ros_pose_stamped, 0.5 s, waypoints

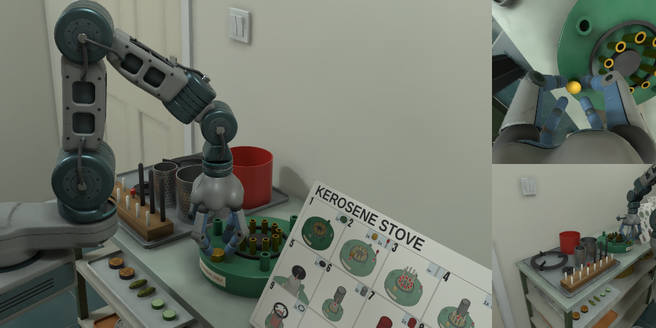R 373 -276 95, 0 0 -100, 9 -100 0, 41, tips 0 -30 158, 30 0 158, 0 30 158, -30 0 158. Camera -439 -1031 752, 70 59 -40, 65 -76 2
pose: {position: {x: 0.3735, y: -0.2759, z: 0.0954}, orientation: {x: -0.999, y: -0.046, z: 0.001, w: 0.000}}
gripper: {position: 0.0406}
thumb: {thumb_x: 0.0000, thumb_y: -0.0299, thumb_z: 0.1575}
index: {index_x: 0.0297, index_y: 0.0000, index_z: 0.1577}
middle: {middle_x: 0.0000, middle_y: 0.0297, middle_z: 0.1579}
ring: {ring_x: -0.0296, ring_y: 0.0000, ring_z: 0.1577}

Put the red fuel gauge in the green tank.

pose: {position: {x: 0.3735, y: -0.2749, z: 0.1230}, orientation: {x: -0.999, y: -0.046, z: 0.001, w: 0.001}}
gripper: {position: 0.0299}
thumb: {thumb_x: 0.0000, thumb_y: -0.0249, thumb_z: 0.1575}
index: {index_x: 0.0237, index_y: 0.0000, index_z: 0.1577}
middle: {middle_x: 0.0000, middle_y: 0.0237, middle_z: 0.1579}
ring: {ring_x: -0.0235, ring_y: 0.0000, ring_z: 0.1577}
